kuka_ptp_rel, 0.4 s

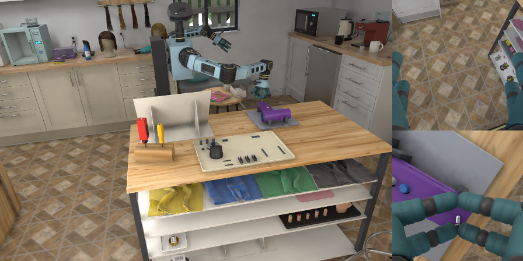R joints 72 52 -75 83 -103 103 89, 489 -344 96, -19 -14 -97, -50 86 -3, 0, tips 19 -6 108, 19 7 108, -19 7 109, -19 -8 109. L joints 84 99 -66 139 -100 53 -60, 463 277 315, 75 -25 -61, -32 -95 0, 112, tips 19 66 131, 19 -66 131, -19 -66 131, -19 66 131. Torso joints 686. Base. Camera -185 -1964 793, 13 88 -46, 98 -18 -6

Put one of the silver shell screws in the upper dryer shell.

R: PTP_REL {A1 -0.78, A2 -0.23, A3 -0.32, A4 -0.46, A5 -0.43, A6 -1.05, A7 -0.12}
